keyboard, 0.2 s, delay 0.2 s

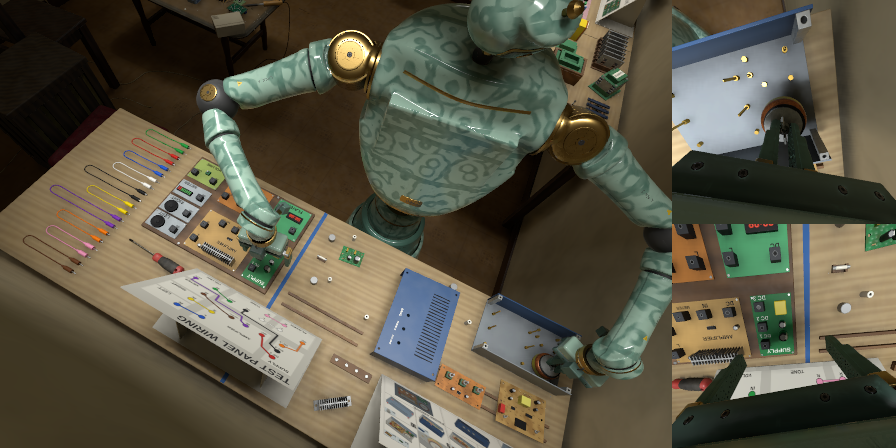R -97 904 350, 1 100 0, 94 -1 -33, 110. L 688 964 84, 0 100 0, 58 0 -82, 13. Base. Camera 1034, 9 89 44, 100 -10 0

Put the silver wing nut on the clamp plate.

L> z25
